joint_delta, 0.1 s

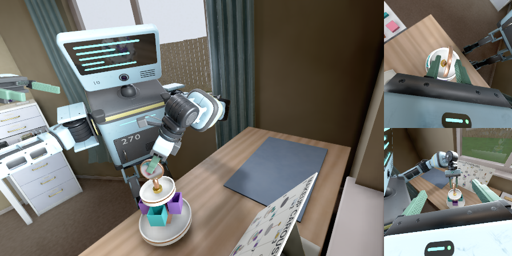R joints 103 64 0 121 -59 85 8, 342 -266 547, 48 81 -34, 87 -49 6, 110. L joints 119 11 -70 74 -64 91 -58, 492 -54 282, -35 -48 -80, -81 59 0, 35. Torso joints 374. Base. Camera 965 -141 589, -81 42 -40, 51 85 -14

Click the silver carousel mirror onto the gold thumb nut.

R500500499500500500500500 L525514516445517553461500 B500500500
